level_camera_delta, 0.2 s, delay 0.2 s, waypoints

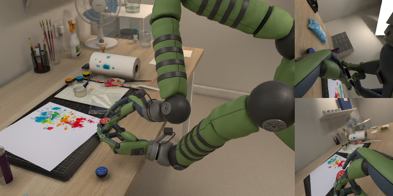R -122 519 757, -82 58 -1, -6 -7 100, 32, tips 16 7 146, 15 73 144, 6 35 75. L -125 535 766, -68 -26 68, 71 -4 70, 19, tips 16 -17 147, 15 -64 145, 6 -37 67. Camera 646, 0 50 87, 100 -1 0

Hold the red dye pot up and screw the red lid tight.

R500499500500484500498t499501500i500501500m500499505 L500500500501500499486t500492500i501512496m500500500
